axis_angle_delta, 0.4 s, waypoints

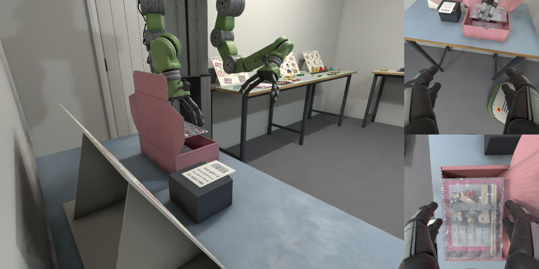R 610 -195 920, 24 9 -97, 37 -93 0, 126, tips 18 -71 147, 18 71 147, -18 70 146, -18 -68 147. L 484 156 975, 35 -62 -71, -87 -49 0, 125, tips 18 70 147, 18 -71 147, -18 -70 147, -18 70 147. Base. Camera 1320 -330 1169, -89 26 -36, 29 96 -2

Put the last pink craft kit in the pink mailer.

right position: 0.3 -1.0 -5.0; gripper: 12.6; index: 0.0 0.0 0.0; middle: 0.0 -0.7 0.2; ring: 0.0 0.8 0.1
left position: 0.0 0.0 0.0; rotation: 0.65 -0.76 -0.03 0.1; gripper: 9.3; thumb: 0.0 -1.5 -0.1; index: 0.0 1.9 0.0; middle: 0.0 2.0 -0.1; ring: 0.0 -1.8 -0.1
base: 0.0 0.0 0.0
